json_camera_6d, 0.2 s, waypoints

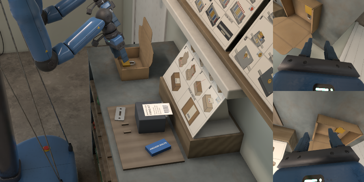R -73 -160 1918, 31 74 59, -58 -34 74, 62. L -104 -351 2131, 56 81 20, -20 -10 97, 40. Base. Camera 1124, 3 -81 -59
{"right": {"position": [-0.073, -0.160, 1.918], "rotation": [-0.751, 0.575, -0.324, -0.581, -0.344, 0.737], "gripper": 0.062}, "left": {"position": [-0.104, -0.351, 2.131], "rotation": [-0.806, 0.581, -0.110, -0.204, -0.098, 0.974], "gripper": 0.040}, "base": [0.000, 0.000, 0.000]}

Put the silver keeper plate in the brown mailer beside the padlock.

{"right": {"position": [-0.074, -0.130, 1.876], "rotation": [-0.651, 0.630, -0.423, -0.682, -0.241, 0.690], "gripper": 0.062}, "left": {"position": [-0.104, -0.350, 2.132], "rotation": [-0.806, 0.581, -0.110, -0.204, -0.099, 0.974], "gripper": 0.040}, "base": [0.000, 0.000, 0.000]}
